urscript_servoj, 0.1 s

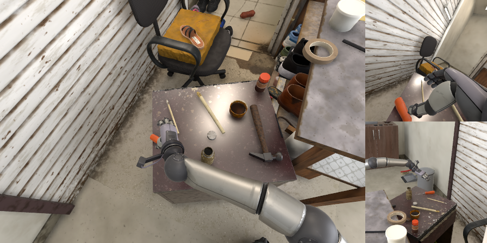R joints 113 -14 51 45 82 48 -72, 700 145 155, 41 32 -86, 86 -45 24, 62, tips 13 2 105, 18 76 106, 3 76 105, -10 77 102. Torso joints 452. Camera 412 122 768, 44 -10 -89, -35 -93 -7
servoj([1.9720, -0.2375, 0.8897, 0.7859, 1.4326, 0.8373, -1.2653])
rq_move(60)
set_thumb([0.013, 0.002, 0.105])
set_index([0.018, 0.076, 0.106])
set_middle([0.003, 0.076, 0.105])
set_ring([-0.010, 0.077, 0.102])
set_torso([0.452])

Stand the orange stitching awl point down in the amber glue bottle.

servoj([1.9695, -0.2373, 0.8925, 0.7838, 1.4292, 0.8377, -1.2661])
rq_move(59)
set_index([0.018, 0.077, 0.106])
set_middle([0.003, 0.077, 0.105])
set_ring([-0.011, 0.078, 0.102])
set_torso([0.424])
